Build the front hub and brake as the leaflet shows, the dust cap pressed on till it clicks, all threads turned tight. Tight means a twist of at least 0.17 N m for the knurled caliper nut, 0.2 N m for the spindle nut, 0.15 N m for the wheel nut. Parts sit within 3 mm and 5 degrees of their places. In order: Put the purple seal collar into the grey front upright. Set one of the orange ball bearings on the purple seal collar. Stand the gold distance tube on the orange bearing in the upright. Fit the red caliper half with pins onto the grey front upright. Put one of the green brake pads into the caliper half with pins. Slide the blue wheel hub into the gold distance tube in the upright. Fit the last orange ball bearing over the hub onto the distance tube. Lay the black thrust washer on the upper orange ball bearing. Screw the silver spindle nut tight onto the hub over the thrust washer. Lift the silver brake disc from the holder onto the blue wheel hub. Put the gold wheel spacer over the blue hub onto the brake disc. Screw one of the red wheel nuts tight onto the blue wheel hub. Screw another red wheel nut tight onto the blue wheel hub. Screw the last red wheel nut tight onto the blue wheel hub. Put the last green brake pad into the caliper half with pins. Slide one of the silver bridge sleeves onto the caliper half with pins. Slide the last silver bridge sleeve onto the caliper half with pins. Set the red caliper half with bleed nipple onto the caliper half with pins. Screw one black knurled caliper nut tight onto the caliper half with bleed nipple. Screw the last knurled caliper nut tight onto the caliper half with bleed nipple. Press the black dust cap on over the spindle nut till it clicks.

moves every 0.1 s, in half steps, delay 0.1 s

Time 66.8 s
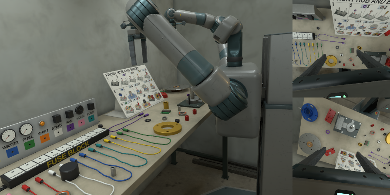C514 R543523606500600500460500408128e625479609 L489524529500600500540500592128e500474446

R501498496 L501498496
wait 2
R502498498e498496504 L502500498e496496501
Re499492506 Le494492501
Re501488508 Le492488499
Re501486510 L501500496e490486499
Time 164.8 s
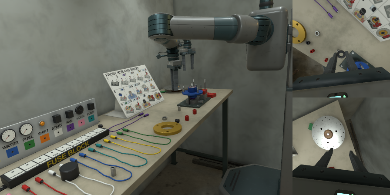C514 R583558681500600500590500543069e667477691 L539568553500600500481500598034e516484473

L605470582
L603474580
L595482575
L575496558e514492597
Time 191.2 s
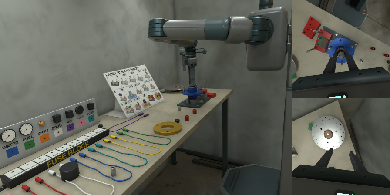C514 R583558681500600500590500543069e667477691 L568570577500600500500500400026e518484510

hold
L500498498500520500500
L500498498500564500500
L502498498500604500500e501498504
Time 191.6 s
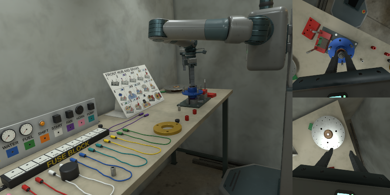C514 R583558681500600500590500543069e667477691 L568570577500600500493500400026e518484511

L502498498500628500500
L502498498500634500500
L500498498502636500500e500498498
L500498498502634500500
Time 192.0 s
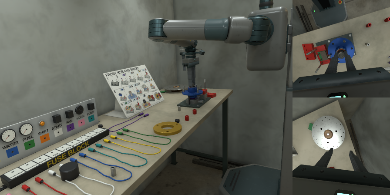C514 R583558681500600500590500543069e667477691 L568570577500600500426500432026e518484511

L500498498500634500500
L500498498500634500500
L502498498500636500500e500502502
L502498498502636500500
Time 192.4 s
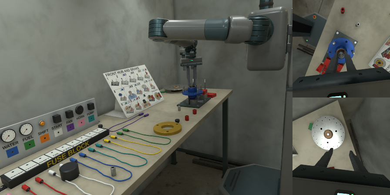C514 R583558681500600500590500543069e667477691 L568570577500600500400500508026e518484511

L502498498502636500500e502498502
L502498498500636500500
L502498498500636500500
L502500498500634500500e498504498
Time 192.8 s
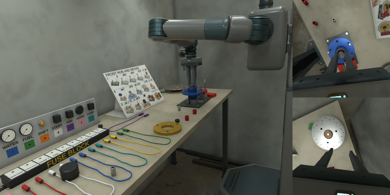C514 R583558681500600500590500543069e667476691 L568570577500600500439500580026e518483511

L502500498500634498500
L502500498500634500500e500500500
L502500498500636500500
L502500498500636500500
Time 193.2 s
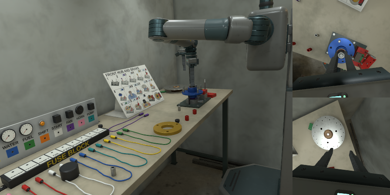C514 R583558681500600500590500543069e667477691 L568570577500600500517500598026e518484511

L502500498500636500500e500498500
L502500498500636500500
L502500498500634500500
L502500498500634500500
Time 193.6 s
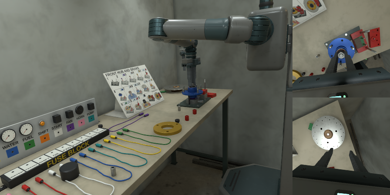C514 R583558681500600500590500543069e667477691 L568570577500600500585500553026e518483511

L502500498500634500500e498502498
L502500498500636500500
L502500498500622500500
L502500498500580500500
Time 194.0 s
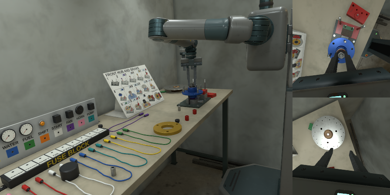C514 R583558681500600500590500543069e667477691 L568570577500600500597500474026e518483511

L502500498500538500500
hold
hold
hold
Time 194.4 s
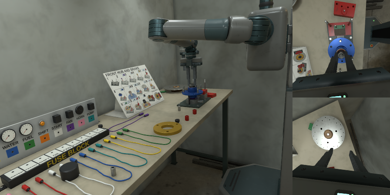C514 R583558681500600500590500543069e667477691 L568570577500600500587500450026e518484511

L502498498500498500512
hold
hold
L501500496500500500500
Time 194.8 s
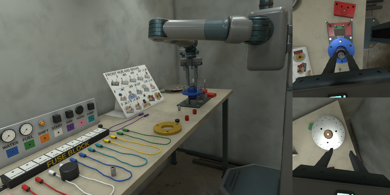C514 R583558681500600500590500543069e667477691 L568570577500600500587500450038e518484511

L499500496500486500500
L499500496500446500500e502496502
L500498498500402500500
L502498498500376500500
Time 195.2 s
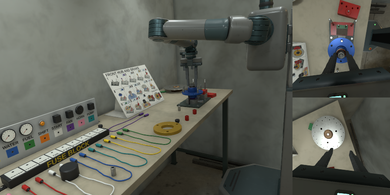C514 R583558681500600500590500543069e667477691 L568570577500600500595500467038e518484511

L502498498500366500500e498502498
L500498498500366500500
L500498498500364500500
L500498498500364500500e498502498
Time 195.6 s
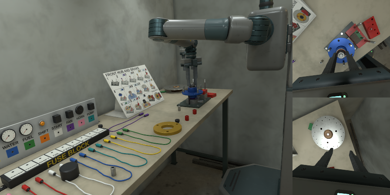C514 R583558681500600500590500543069e667477691 L568570577500600500589500546038e518483511

L501498496500364500500
L500498498500366500500
L502498498500366500500e498500498
L502500498500366500500
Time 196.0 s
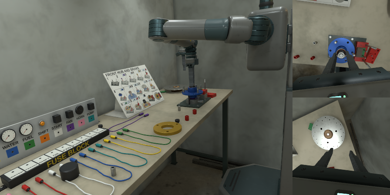C514 R583558681500600500590500543069e667477691 L568570577500600500526500597038e518484511

L500498498500364500500
L501498496500364500500e500504500
L501498496500364500500
L502500496502366500500e502500502
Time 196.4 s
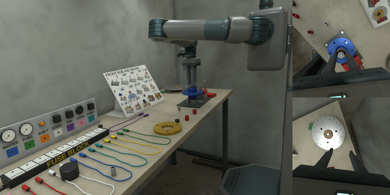C514 R583558681500600500590500543069e667477691 L568570577500600500446500584038e518484511

L502500498502366500500
L500498498500366500500
L500498498500364500500e500502500
L500498498500364500500
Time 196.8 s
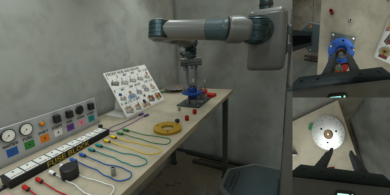C514 R583558681500600500590500543069e667476691 L568570577500600500401500517038e518484511

L500498498500364500500
L500498498500366500500e500500500
L500498498500366500500
L502498498500366500500
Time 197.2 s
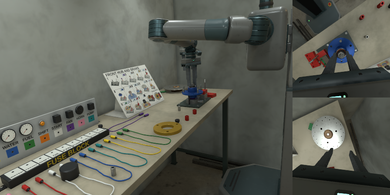C514 R583558681500600500590500543069e667477691 L568570577500600500415500447038e518484511

L502498496500364500500e502502502
L501500496500372500500
L500498498500410500500
L500498498
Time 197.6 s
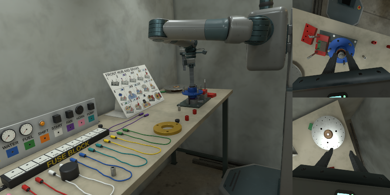C514 R583558681500600500590500543069e667477691 L568570577500600500489500401038e518484511

hold
hold
L500500498500500502500
hold
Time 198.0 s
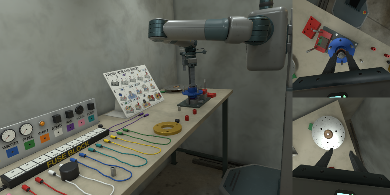C514 R583558681500600500590500543069e667477691 L568570577500600500500500400038e518484511

hold
L502498496500500500462
hold
hold
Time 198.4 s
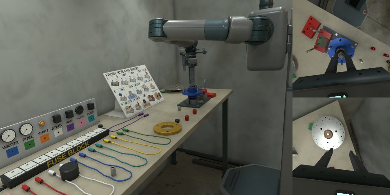C514 R583558681500600500590500543069e667477691 L568570577500600500501500400026e518484511

hold
L502498498500508500500
L502498498500546500500
L502498498500590500500e498498498
L502498498500622500500
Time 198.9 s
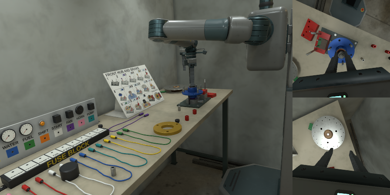C514 R583558681500600500590500543069e667477691 L568570577500600500485500401026e518484511

L502498498500632500500
L502498498500634498500e500502500
L502498498500634500500
L502498498500636500500
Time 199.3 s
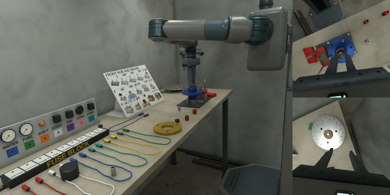C514 R583558681500600500590500543069e667477691 L568570577500600500419500442026e518484511

L502498498500636500500e500504500
L502498498500636500500
L502498498500636500500e502498502
L502498498500634500500
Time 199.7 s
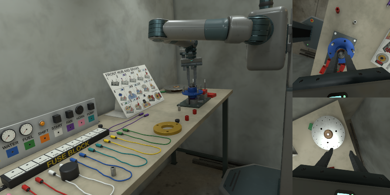C514 R583558681500600500590500543069e667477691 L568570577500600500402500521026e518484511

L502498498500634500500
L500498498500634500500e502500502
L500498498500636500500
L500498498500636500500
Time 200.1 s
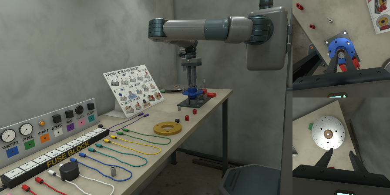C514 R583558681500600500590500543069e667477691 L568570577500600500449500586026e518484511

L500498498500636500500e502498502
L502498498500636500500
L502498498500636500500
L502498498500634500500
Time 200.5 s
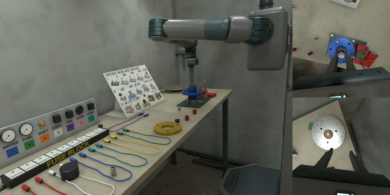C514 R583558681500600500590500543069e667477691 L568570577500600500530500595026e518483511

L502498498500634500500e501500504
L502498498500636500500
L502498498500636500500
L502498498500636500500e500502502
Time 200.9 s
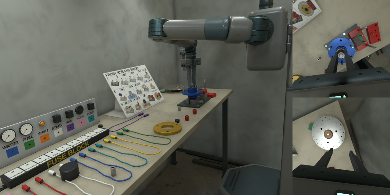C514 R583558681500600500590500543069e667477691 L568571577500600500586500552026e518484511

L502498498500634500500
L502498498500632500500e498496498
L502498498502598500500
L502498498502554500500
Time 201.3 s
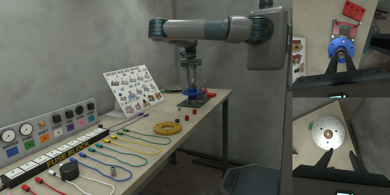C514 R583558681500600500590500543069e667476691 L568571577500600500593500463026e518484511

hold
hold
hold
L502498498500500500512
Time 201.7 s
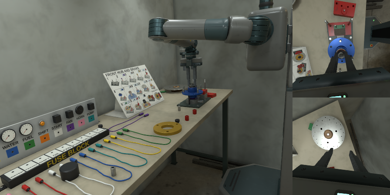C514 R583558681500600500590500543069e667477691 L568571577500600500587500450026e518483511

hold
hold
hold
L498500498502496500500
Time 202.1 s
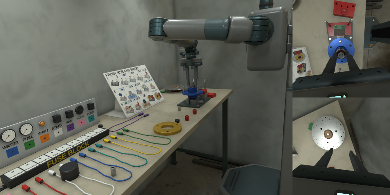C514 R583558681500600500590500543069e667477691 L568570577500600500587500450038e518483511

L499500496502462500500
L501500496500418500500
L502498496500384500500e498500498
L502498498500370500500
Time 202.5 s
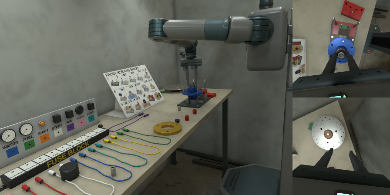C514 R583558681500600500590500543069e667477691 L568571577500600500598500478038e518484511

L500498498500366500500
L500498498500364500500e498502498
L500498498500364500500
L500498498500364500500
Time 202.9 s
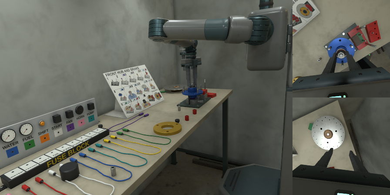C514 R583558681500600500590500543069e667477691 L568571577500600500582500557038e518484511

L502498498500364500500e498502498
L500498498500364500500
L500498498500366500500
L500498498500366500500e498500498
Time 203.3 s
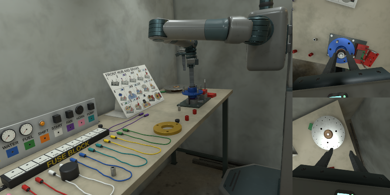C514 R583558681500600500590500543069e667477691 L568570577500600500513500599038e518484511

L501500496500366500500
L502500496500364500500
L502500496500364500500e500502500
L500498498502364500500
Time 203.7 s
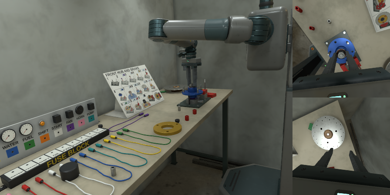C514 R583558681500600500590500543069e667477691 L568571577500600500444500583038e518484511

L500498498502366500500
L500498498500366500500e500502500
L500498498500366500500
L500498498500364500500
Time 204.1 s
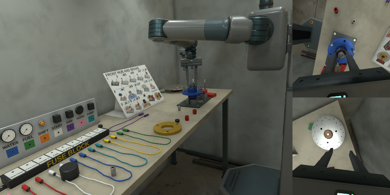C514 R583558681500600500590500543069e667477691 L568571577500600500400500505038e518484511

L502498498500364500500e498502498
L502498496500364500500
L500498498500366500500
L500498498500366500500e500500500
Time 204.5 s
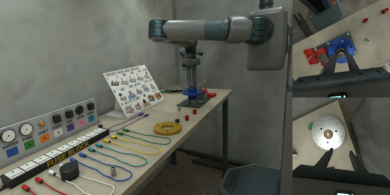C514 R583558681500600500590500543069e667477691 L568570577500600500429500429038e518484511

L500498498500366500500
L502498498500394500500
L502500496500438500500
hold
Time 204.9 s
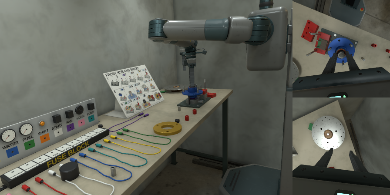C514 R583558681500600500590500543069e667477691 L568570577500600500495500400038e518484511

hold
L500498498
L500498498500500500462
hold
hold
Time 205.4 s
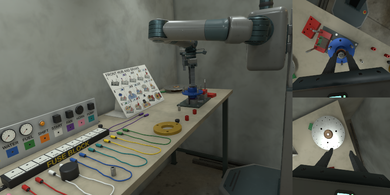C514 R583558681500600500590500543069e667477691 L568571577500600500500500400038e518485511

hold
hold
L500498498500530500500
L500498498500576500500
L500498498500616500500e500496500
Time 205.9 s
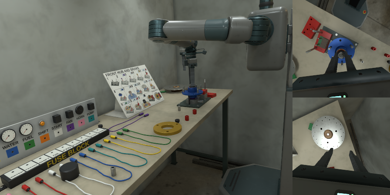C514 R583558681500600500590500543069e667477691 L568571577500600500496500400026e518485511

L500498498500634500500
L500498498500638500500
L500498498500640500500e501500504
L500498498500640500500
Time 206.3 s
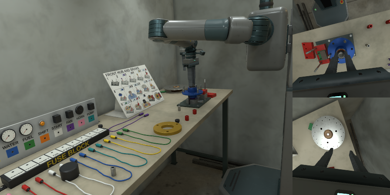C514 R583558681500600500590500543069e667477691 L568571577500600500437500422026e518485511

L500498498500640500500
L500498498500640500500e498500498
L502498498502640500500
L502498498502640500500e500494498
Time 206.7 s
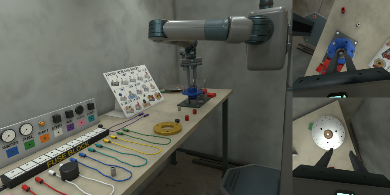C514 R583558681500600500590500543069e667477691 L568571577500600500400500508026e518485511

L502498498500640500500
L502498498500640500500
L502498498500640500500e497502496
L502498498500640500500
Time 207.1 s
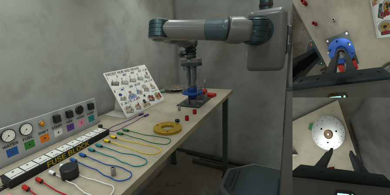C514 R583558681500600500590500543069e667477691 L568571577500600500441500581026e518484511

L502498498500640500500e498500498
L502500498500640500500
L502500498500640500500e498498498
L502500498500630500500
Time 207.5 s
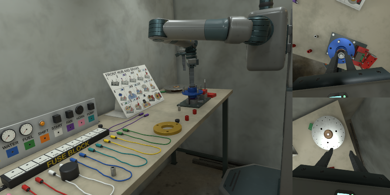C514 R583558681500600500590500543069e667477691 L568571577500600500522500598026e518484511

L502500498500612500500
L502500498500598500500
L502500498500590500500e498500498
L502500498500588500500
